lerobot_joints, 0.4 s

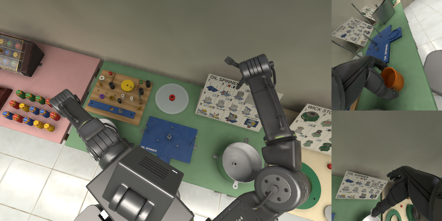R joints 133 4 -116 68 106 -69 60, 591 34 1417, 0 0 -100, 100 0 0, 81, tips 13 -10 103, 18 89 104, 3 90 105, -11 90 102, -24 88 86. L joints -8 73 -86 110 109 38 -63, 121 286 835, 1 0 -100, -86 51 -1, 59, tips 13 -3 105, 20 -75 106, 5 -74 105, -8 -34 55, -18 -33 50. Torso joints 916. Base. Camera 105 -12 2055, 27 23 -93, 71 -70 3
{"right_j1.pos": 133.0, "right_j2.pos": 3.8, "right_j3.pos": -116.2, "right_j4.pos": 68.3, "right_j5.pos": 106.0, "right_j6.pos": -68.8, "right_j7.pos": 60.2, "right_grip.pos": 100, "right_thumb_x.pos": 12.5, "right_thumb_y.pos": -10.4, "right_thumb_z.pos": 103.3, "right_index_x.pos": 17.8, "right_index_y.pos": 89.0, "right_index_z.pos": 104.3, "right_middle_x.pos": 3.3, "right_middle_y.pos": 89.6, "right_middle_z.pos": 105.3, "right_ring_x.pos": -10.6, "right_ring_y.pos": 89.9, "right_ring_z.pos": 102.2, "right_little_x.pos": -23.7, "right_little_y.pos": 87.8, "right_little_z.pos": 85.8, "left_j1.pos": -7.7, "left_j2.pos": 73.5, "left_j3.pos": -86.4, "left_j4.pos": 110.4, "left_j5.pos": 109.1, "left_j6.pos": 37.7, "left_j7.pos": -63.4, "left_grip.pos": 73, "left_thumb_x.pos": 12.7, "left_thumb_y.pos": -3.1, "left_thumb_z.pos": 104.7, "left_index_x.pos": 19.6, "left_index_y.pos": -75.1, "left_index_z.pos": 105.6, "left_middle_x.pos": 5.3, "left_middle_y.pos": -73.9, "left_middle_z.pos": 105.4, "left_ring_x.pos": -8.2, "left_ring_y.pos": -33.6, "left_ring_z.pos": 55.4, "left_little_x.pos": -18.2, "left_little_y.pos": -32.7, "left_little_z.pos": 50.3, "t1.pos": 915.7, "forward.pos": 0.0, "left.pos": 0.0, "turn_left.pos": 0.0}

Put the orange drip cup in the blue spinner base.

{"right_j1.pos": 133.0, "right_j2.pos": 3.8, "right_j3.pos": -116.2, "right_j4.pos": 68.3, "right_j5.pos": 106.0, "right_j6.pos": -68.7, "right_j7.pos": 60.2, "right_grip.pos": 100, "right_thumb_x.pos": 12.5, "right_thumb_y.pos": -10.3, "right_thumb_z.pos": 103.3, "right_index_x.pos": 17.8, "right_index_y.pos": 89.0, "right_index_z.pos": 104.3, "right_middle_x.pos": 3.3, "right_middle_y.pos": 89.6, "right_middle_z.pos": 105.3, "right_ring_x.pos": -10.6, "right_ring_y.pos": 89.9, "right_ring_z.pos": 102.2, "right_little_x.pos": -23.7, "right_little_y.pos": 87.8, "right_little_z.pos": 85.8, "left_j1.pos": -7.5, "left_j2.pos": 73.1, "left_j3.pos": -86.4, "left_j4.pos": 110.0, "left_j5.pos": 109.5, "left_j6.pos": 37.5, "left_j7.pos": -63.7, "left_grip.pos": 59, "left_thumb_x.pos": 12.8, "left_thumb_y.pos": -6.7, "left_thumb_z.pos": 104.7, "left_index_x.pos": 19.6, "left_index_y.pos": -68.3, "left_index_z.pos": 105.6, "left_middle_x.pos": 5.3, "left_middle_y.pos": -68.4, "left_middle_z.pos": 105.0, "left_ring_x.pos": -9.0, "left_ring_y.pos": -33.7, "left_ring_z.pos": 55.4, "left_little_x.pos": -18.0, "left_little_y.pos": -32.7, "left_little_z.pos": 49.8, "t1.pos": 915.7, "forward.pos": 0.0, "left.pos": -0.3, "turn_left.pos": 0.0}
